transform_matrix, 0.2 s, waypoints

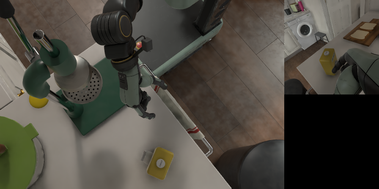R 440 456 1076, -45 53 -72, 85 49 -18, 45, tips 15 6 124, 15 87 125, 7 44 74, -10 40 66. Camera 549 543 1835, -11 -16 -98, -80 61 -1
matrix: -0.262 0.852 -0.453 0.440 0.693 0.493 0.526 0.456 0.671 -0.176 -0.720 1.076; gripper: 0.045; thumb: 0.015 0.006 0.124; index: 0.015 0.087 0.125; middle: 0.007 0.044 0.074; ring: -0.010 0.040 0.066

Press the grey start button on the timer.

done
